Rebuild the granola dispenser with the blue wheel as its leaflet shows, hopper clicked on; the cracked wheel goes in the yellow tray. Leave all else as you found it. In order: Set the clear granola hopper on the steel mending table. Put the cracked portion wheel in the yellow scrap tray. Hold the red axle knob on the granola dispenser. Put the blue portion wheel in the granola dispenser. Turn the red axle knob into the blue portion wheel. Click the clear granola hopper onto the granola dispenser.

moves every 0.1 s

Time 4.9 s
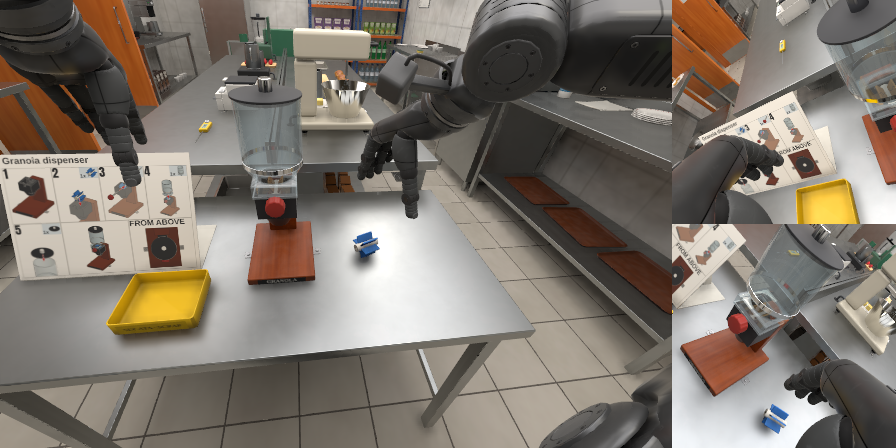C538 R522553340500600500453500589096t515488623i521606624m504606625r487607622l472604602e605503285 L442536328500600500547500412096t515512623i521394624m504394625r487393622l472396602e401514252 E472534

R499499499 L499499499
L499499498
L499499497 B501500498
L498499495500499500500 B502501495
L497499493500498500500 B503501493
R499499499 L495500491500498500500 B505502491
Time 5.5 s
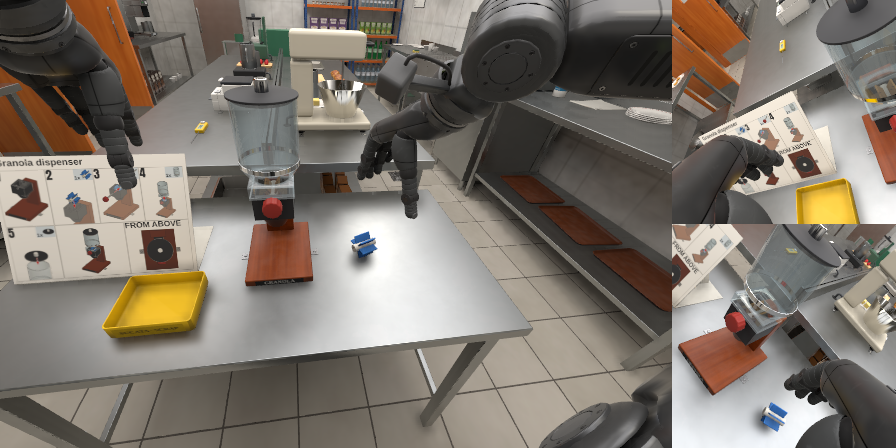C538 R522553340500600500453500589096t515488623i521606624m504606625r487607622l472604602e605503285 L441536326500600500548500412096t515512623i521394624m504394625r487393622l472396602e400514251 E472534

L495499490500498500500 B506502489
L494500489500497500500 B506502487
L495499487500497500500 B507503485
L495499485500497500500 B508503484
L493499484500496499500 B509503482
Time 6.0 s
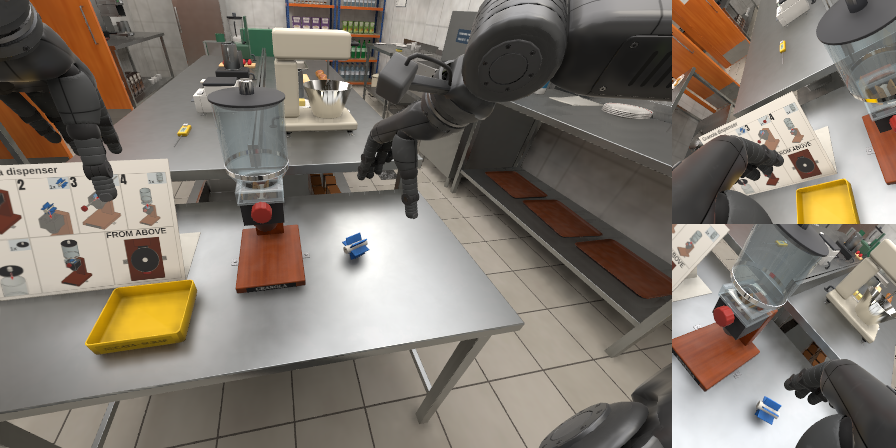C538 R522553340500600500454500589096t515488623i521606624m504606625r487607622l472604602e605503285 L439536320500600500553500415096t515512623i521394624m504394625r487393622l472396602e397514247 E472534

L493499483500496500500 B509503481
L494499483500496500500 B510503480
L494499481500496500500 B510504479
L494499480500496500500 B511504477
L493500479499495500500 B511504476
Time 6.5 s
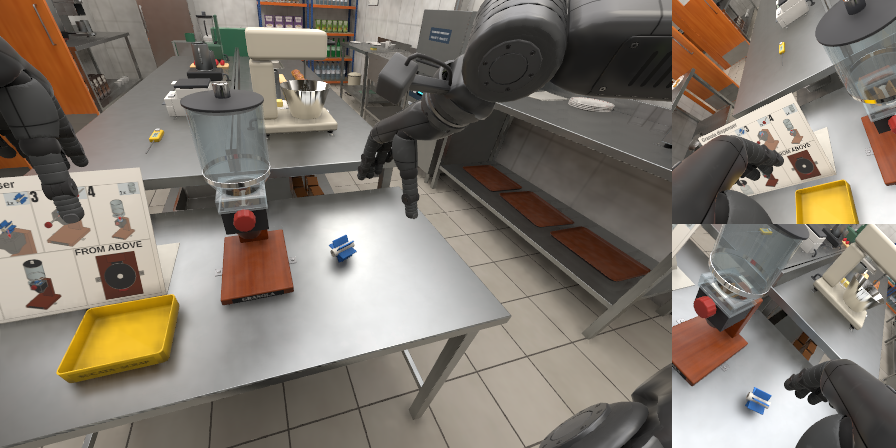C538 R522553340500600500453500589096t515488623i521606624m504606625r487607622l472604602e605503286 L436536310500600500559500420096t515512623i521394624m504394625r487393622l472396602e393514241 E472534

L494499479499495500500 B511504476
L495499480500495500500 B511504477
L495499479500495500500e494496486 B512504477
L495499479500496500500 B512504477
L495499480500496500500 B511504477
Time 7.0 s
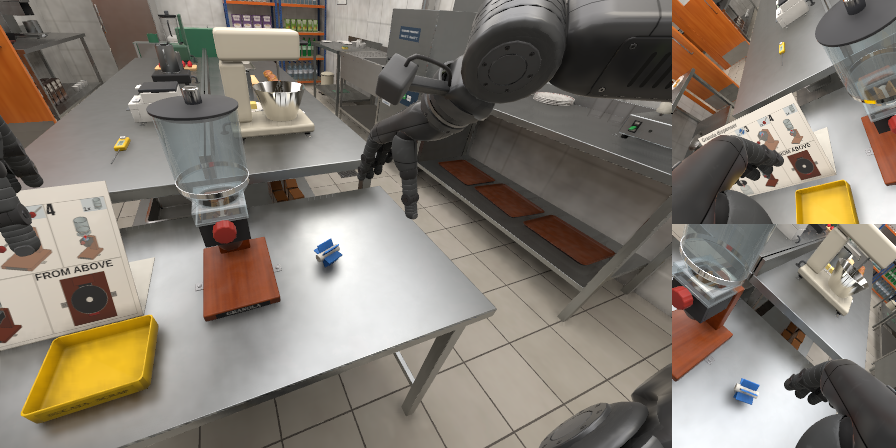C538 R522553340500600500453500589096t515488623i521606624m504606625r487607622l472604602e605503285 L433536300500600500566500425096t515512623i521394624m504394625r487393622l472396602e390512235 E472534

L496500481499496500500 B510503478
L497499480499495500500 B510503479
L498499482500496500500 B510504480
L498499483500496500500 B509504481
L497500484500497499500 B508503483
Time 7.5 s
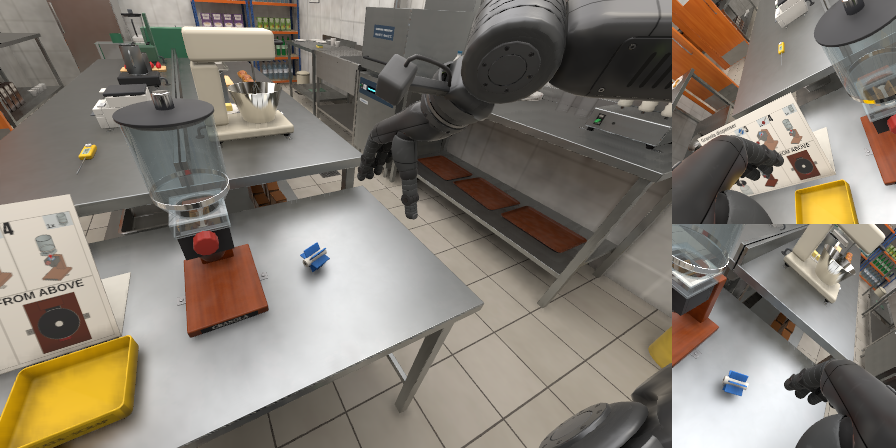C538 R522553340500600499453500589096t515488623i521606624m504606625r487607622l472604602e605503285 L432536291500600500572500430096t515512623i521394624m504394625r487393622l472396602e388512230 E472534

L498499485500497500500 B507502485
L499499487500497500500 B507502486
L500499490499498500500 B506502488
L499499492499498500500 B505502490
L499500493500498500500 B504501492
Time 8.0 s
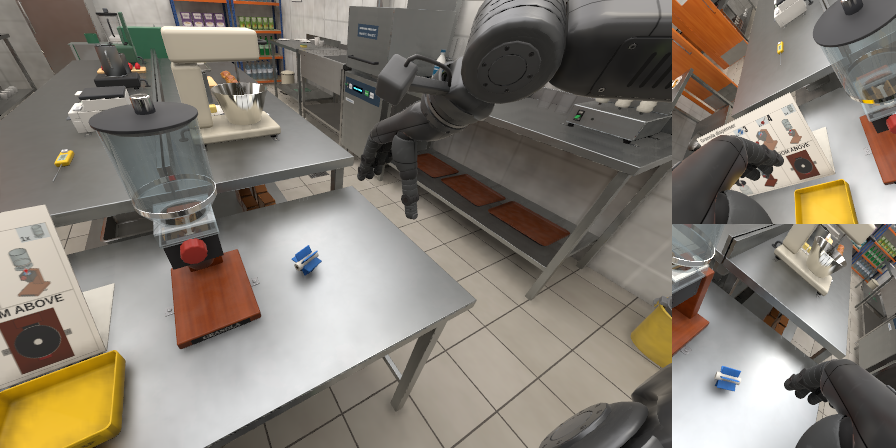C538 R522553340500600500453500589096t515488623i521606624m504606625r487607622l472604602e605503285 L432536285500600500575500434096t515512623i521394624m504394625r487393622l472396602e387512228 E472534

L499499494 B503501494
L500499496
hold
hold
hold
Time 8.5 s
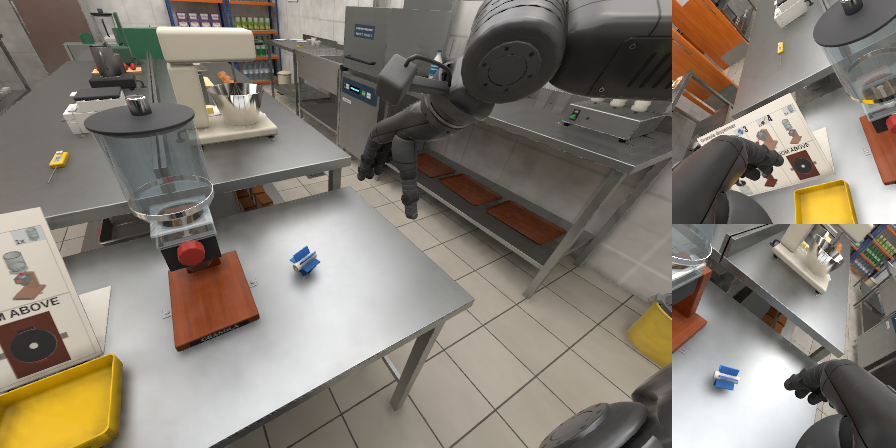C538 R522553340500600500453500589096t515488623i521606624m504606625r487607622l472604602e605503285 L432536284500600500575500434096t515512623i521394624m504394625r487393622l472396602e387511228 E472534

hold
hold
E510500
E535500
E567501
E593501
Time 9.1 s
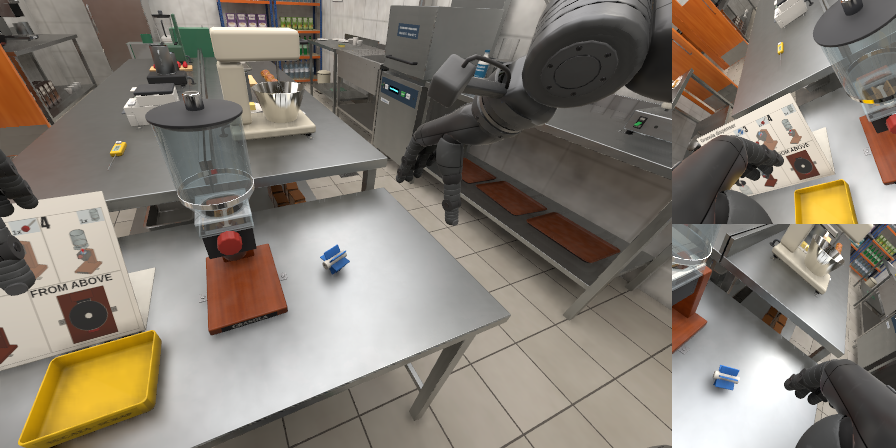C538 R541553335500600500470500595096t515488623i521606624m504606625r487607622l472604602e613503266 L442536295500600500563500422096t515512623i521394624m504394625r487393622l472396602e388511248 E482534

E604501
E594501
E566501
hold
hold
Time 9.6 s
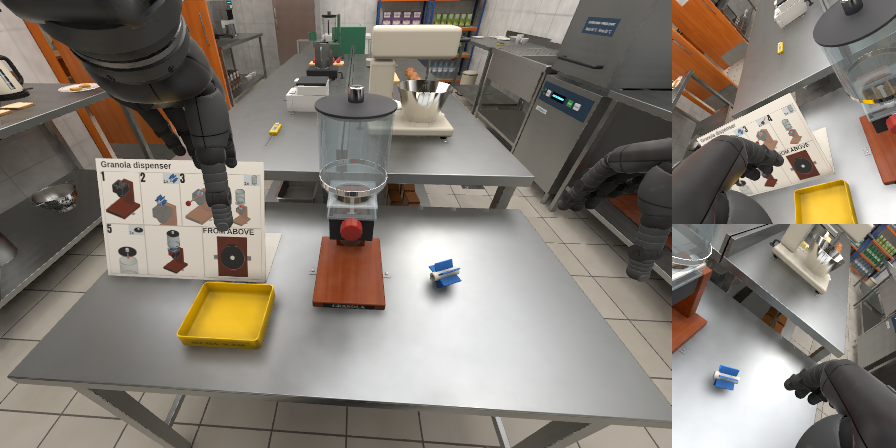C539 R578552311500600500508500600096t515488623i521606624m504606625r487607622l472604602e619503220 L472536313500600500528500404096t515512623i521394624m504394625r487393622l472396602e404511289 E505534

hold
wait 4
Rt500498500i500503499m500501500
Rt500492496i500510495m500506497r500503499l500501499
Rt499484492i500517490m500514492r500510494l499506496
Rt501480487i500520485m500519487r500517489l499512491
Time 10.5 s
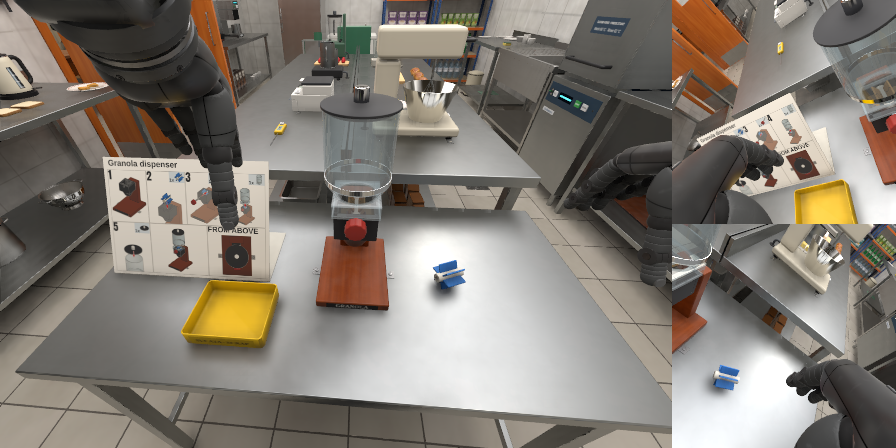C539 R579552311500600500509500600096t515480620i521612621m504612622r487610620l472604602e619503219 L473536313500600500527500404096t515512623i521394624m504394625r487393622l472396602e404511290 E505534

Rt501483487i500517487m500517486r500517487l499516487
Rt500490491i500511490m500512490r500511491l498515486
Ri500504495m500506495r500509492
Rt497499498l499506493
Rt499500499i500500499r500504497 Lt500499500i500501500m500501500r500501500l500501500
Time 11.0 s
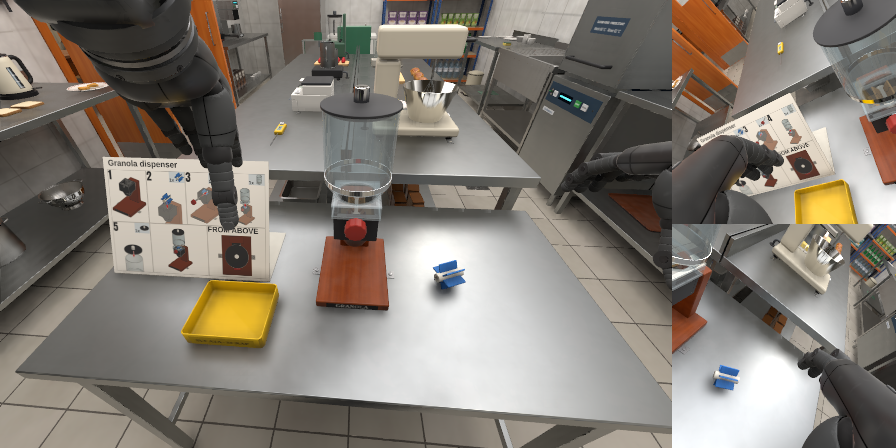C539 R579552311500600500509500600096t514464607i521629608m504630608r487630605l470623586e619503219 L473536313500600500527500404096t515512623i521394624m504394625r487393622l472396602e404511290 E505534

R500500499501500502500t501500499 L499500503500502500500t500494501i500506501m500507500r500507500l500505503
R501500498502500505500 L498501507500505500500t500489501i500511501m500512500r500512500l500508504e493502497
R503501497503501510500 L496503513499510500500t500485501i500514501m500512500r500512500e486504493
R505502496504501514500 L495504518499515500500t500487500i500512500m500512500r500512500l501507503e483507492
R505504497505501516500 L494505521499517500500t500488500i500511500m500512500r500512500l501506503e482509492
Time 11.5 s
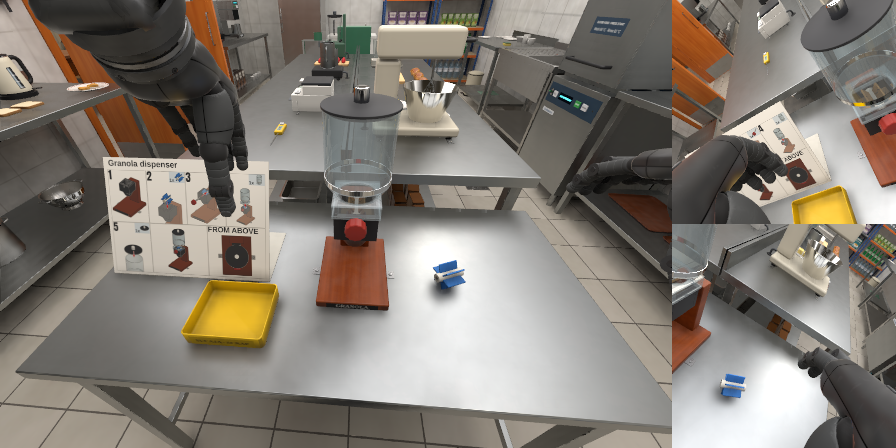C539 R580553310486599504511497599096t515464606i521630607m504630608r487631604l469625583e625512216 L472537318500600499513499401073t515497624i521410626m504408625r488407622l472404607e400513288 E505534

R504504498506501518500 L494506524499519500500t500488500i500511500m500512500r500512500l500510503e484513496
R502504501507501518500 L494506525499519500500t500493500i500505500m500510500r500506500l500510502
R500504503507501518500 L494507525500520500500t500495500i500505500m500505500r500505500l500505501
R497504507506501518500 L494506526500519500500t500499500i500501500m500501500r500504500l500501499
R492504512507500518500 L493507526500519501500t501487498i500509499m500503499r500503500l499501498
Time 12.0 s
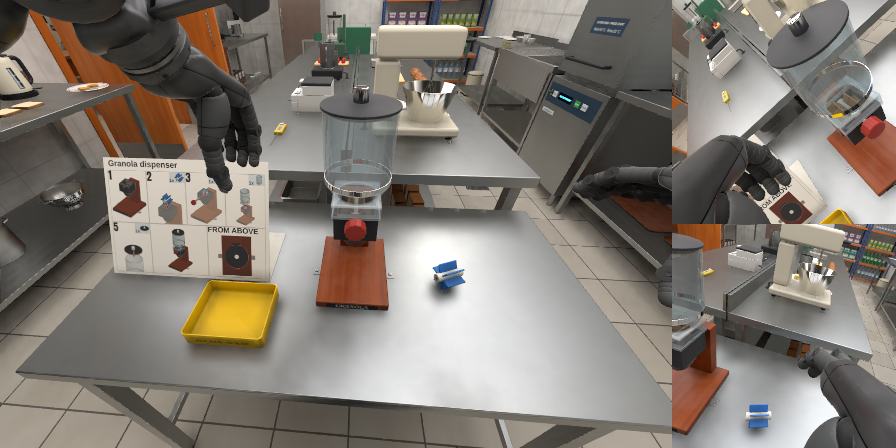C539 R579555311455588516515489598096t515464606i521630607m504630608r487631604l469625583e636541215 L469541331499600498478497402051t515486624i521420626m504420625r488420622l473418611e393522289 E505534

R487503517507500517500 L492508526500519501500t500499500i500502500m500501500l499494498
R483502521507500518500 L492510527499520500500l500502498
R479502526507500518500 L491511526499520500500l500501499
R476500532507500518500e501557543 L491512526500519499500
R472498536507500518500e494562552 L493511524501519499500
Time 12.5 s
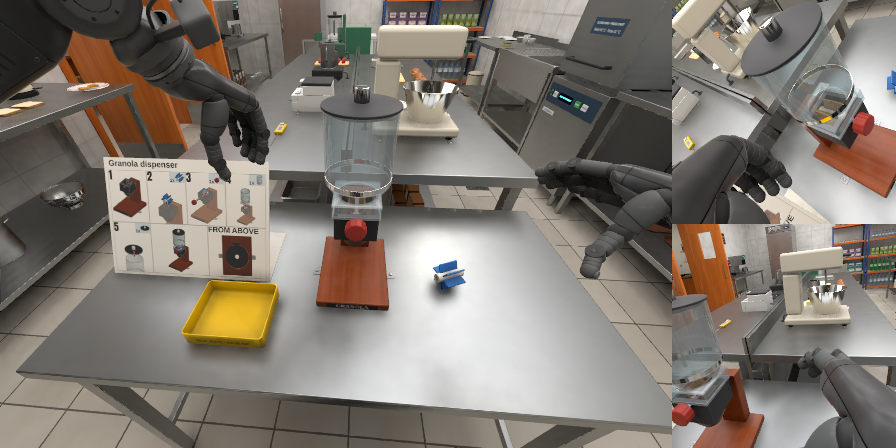C539 R570556324430566526519482597096t515464606i521630607m504631608r487631604l469625583e638560226 L465546345497600497446496416048t515485624i521422626m504421625r488421622l473420609e392531292 E505534

R468497539507500519500e486556554 L494510522501520499500
R466496539506499519500 L494508519501520499500
R465494538505499519500 L494507518501519499500
R466493537504499519500 L495506517501519499500
R466492536504499520500 L496506516501520499500
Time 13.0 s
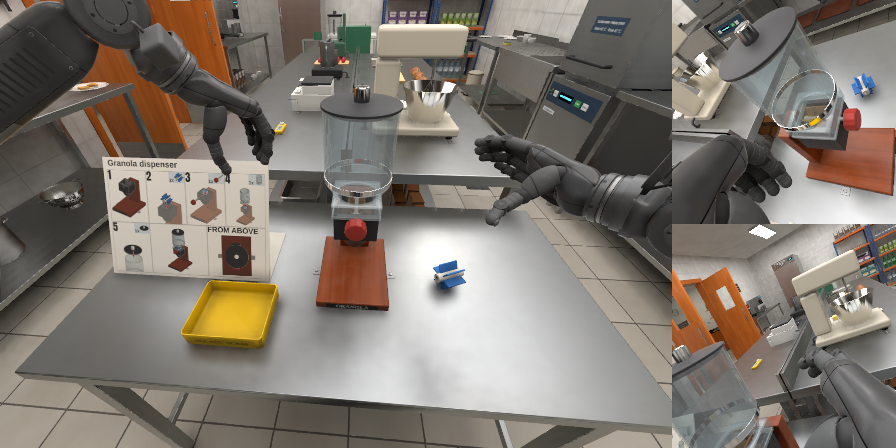C539 R552553344411536529523480595096t515464606i521630607m504631608r487631604l469625583e627585253 L463551355498600499420498440048t515485624i521422626m504421625r488421622l473420609e394537295 E505534

R467492535503500520500 L496505515501519499500
R468492532502500519500 L496504515501518499500
R468492529502500519500 L497503512500514499500
R469492526502500519500 L498502507500510499500
R472493521501500516500 L499501503
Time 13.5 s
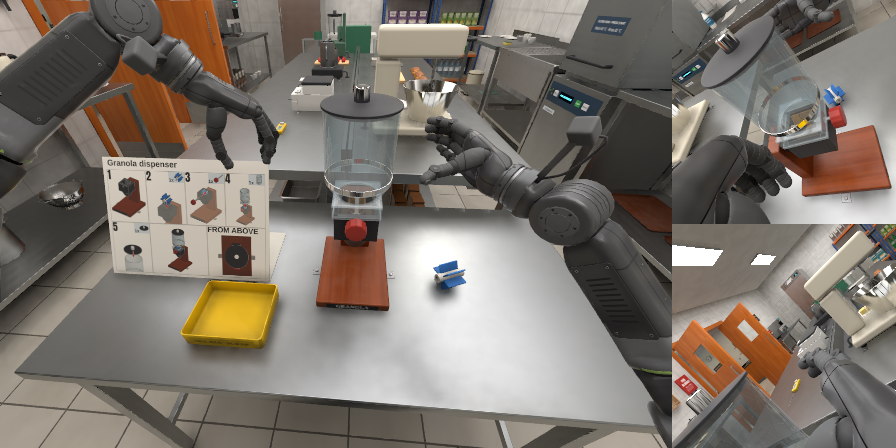C539 R534548361404502528528486595096t515464606i521630607m504631608r487631604l469625583e607599272 L462553362500600500406500465048t515485624i521422626m504421625r488421622l473420609e399540300 E505534

R476495514501500511500
R480496508501501506500
R483497505
R485497504
R485498504 L500499499500501500500
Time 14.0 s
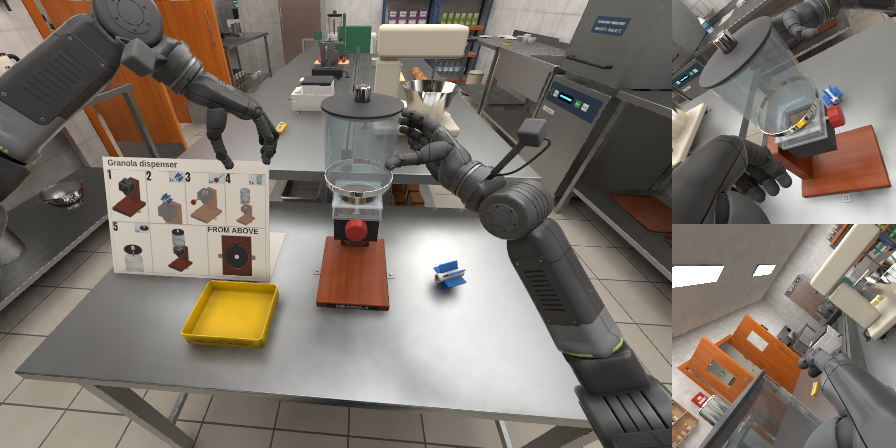C539 R523546367405492529530488595096t515464606i521630607m504631608r487631604l469625583e594604278 L461554363500600500406500466048t515485624i521422626m504421625r488421622l473420609e400540300 E505534

R485498504
R485498503
R486497503
R487497502
R491498501
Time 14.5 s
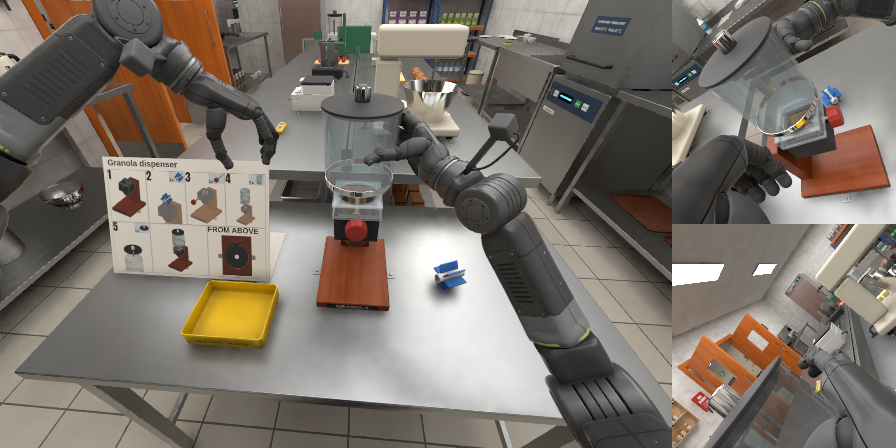C539 R515545369405492529530488595096t515464606i521630607m504631608r487631604l469625583e587604282 L461554363500600500406500467048t515485624i521422626m504421625r488421622l473420609e400540300 E505534

hold
hold
hold
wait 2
R501498499 L501497498
R502498498
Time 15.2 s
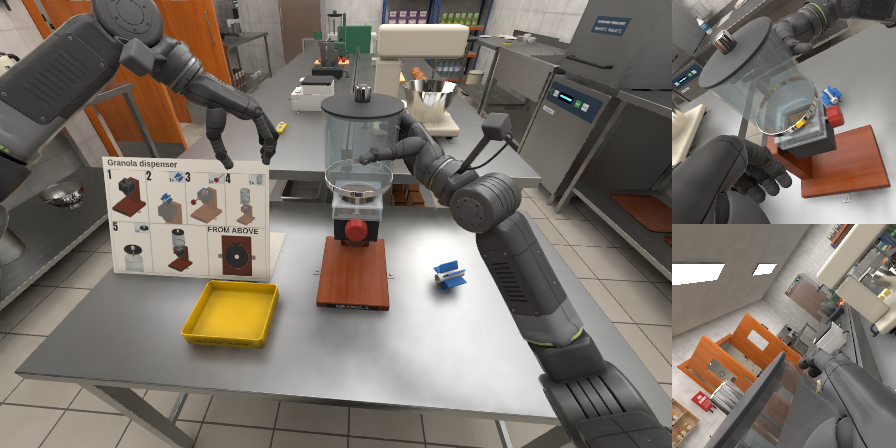C539 R514545369405492529530488595096t515464606i521630607m504631608r487631604l469625583e586604283 L461554363500600500406500467048t515485624i521422626m504421625r488421622l473420609e400540300 E505534

hold
hold
hold
Rt500503504i500496504m500495504r500496504l501496504
R500499498500499501500t500509508i500490508m500490508r500490508l502492509
Rt500511509i500487510m500487510r500488510l502491510
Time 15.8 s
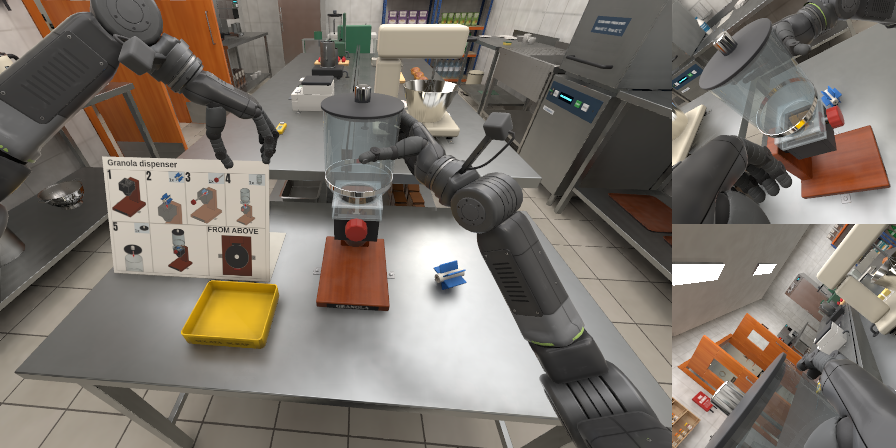C539 R515545369405491528529488595096t515467610i521626611m504626612r487627608l470621587e586604283 L461553363500600500406500467048t515485624i521422626m504421625r488421622l473420609e400540300 E505534

Rt500510507i500487509m500488509r500488509l501492508
Rt500499501i500490507m500488508r500488508l501490508
Rt500502500i500496501m500499499r500496503l500496503
Rt500517507i499489503m500496498r500497501
Rt501537513i499484504m500494499r500503498l500502499
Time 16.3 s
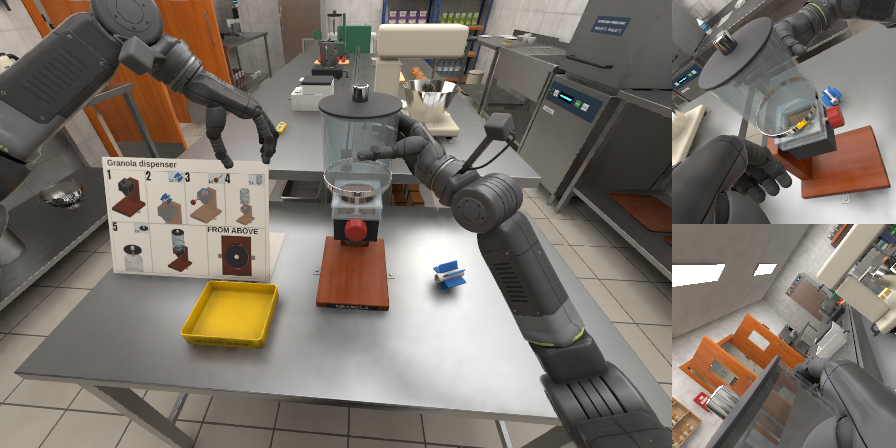C539 R515545369405491528529488595096t516472614i521617617m504617618r487615617l472611597e586604282 L461553363500600500406500467048t515485624i521422626m504421625r488421622l473420609e400540300 E505534

Rt500536512i499482505m500491501r500498500
Rt499526507i499478507m500487504r500493502l500499501
Rt498530506i499475508m500484505r500494502l500494504
hold
Rt498532506i499476507r500497501l500496503
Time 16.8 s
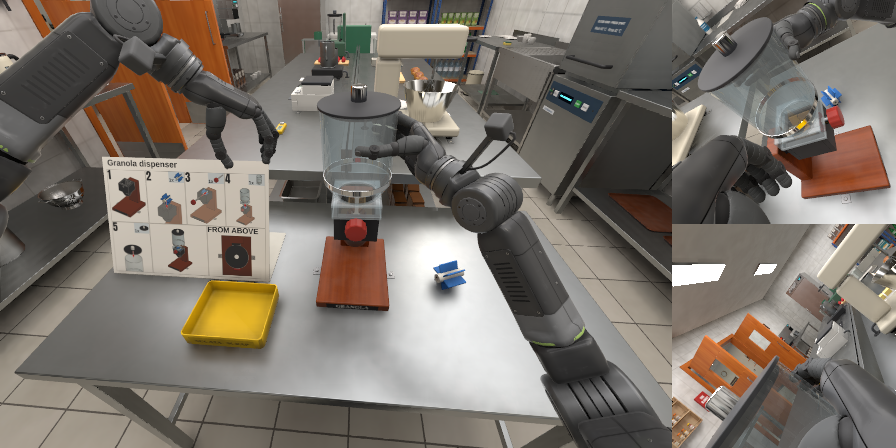C539 R515544369405491528529488595096t517480619i521615619m504614620r487613617l471607600e586604283 L461553363500600500406500467048t515485624i521422626m504421625r488421622l473420609e400540300 E505534

R499500499m500486504
hold
hold
Rt497533507r501497501l500499501
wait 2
R500499499
R500497499t496533506i499479506m500488502r500497502l501498501
